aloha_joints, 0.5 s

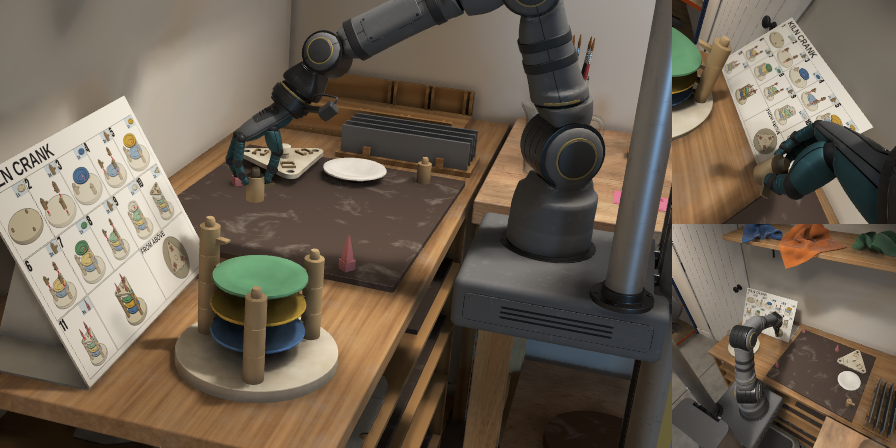R joints -29 12 -19 111 31 26 -40, 505 134 1036, 0 -1 -100, 88 47 -1, 21, tips 13 22 104, 19 55 105, 3 55 105. Torso joints 589. Base. Camera -5 1542 1589, 24 -89 -39, -96 -28 6
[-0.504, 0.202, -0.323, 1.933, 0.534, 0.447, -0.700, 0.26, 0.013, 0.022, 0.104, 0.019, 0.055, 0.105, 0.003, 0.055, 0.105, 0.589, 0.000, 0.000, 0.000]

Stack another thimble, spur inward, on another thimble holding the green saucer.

[-0.591, 0.259, -0.180, 1.808, 0.684, 0.638, -1.045, 0.08, 0.015, 0.038, 0.099, 0.018, 0.043, 0.102, 0.004, 0.050, 0.103, 0.589, 0.000, 0.000, 0.000]
